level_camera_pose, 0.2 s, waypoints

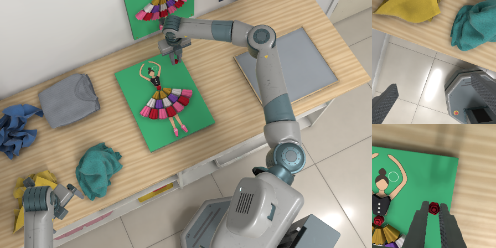R -63 1596 871, 1 100 -1, 91 0 42, 19. L -413 1375 186, 0 100 0, 59 0 81, 128. Base. Camera 2479, -1 94 34, 100 1 0
R484899468501600499591500542019 L397844296500600500559500581128 B500500500

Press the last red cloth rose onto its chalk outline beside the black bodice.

R459905466500600500590500543014
